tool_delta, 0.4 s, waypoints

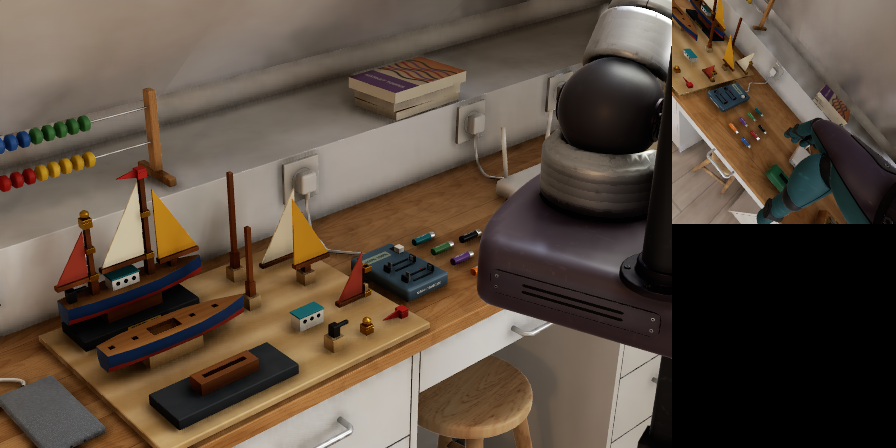R 453 572 1583, 0 100 0, -84 0 54, 96, tips 15 -12 123, 21 106 124, 4 106 125, -13 107 122, -28 104 102. Base. Camera 891, 0 45 90, 100 1 0

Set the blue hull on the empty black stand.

R556542507500500500485t500512501i500489501m500489500r500488500l500492504 B500500500
